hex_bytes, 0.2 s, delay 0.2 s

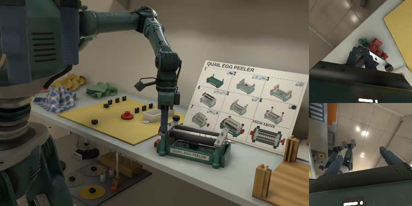R -123 61 358, 0 100 0, -16 0 -99, 110. L 45 350 921, 0 100 0, 3 0 100, 24. Base. Camera 1304, 1 28 96, 100 -4 0

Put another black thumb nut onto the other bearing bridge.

800800800800800800000800800800800800800AE3800800800
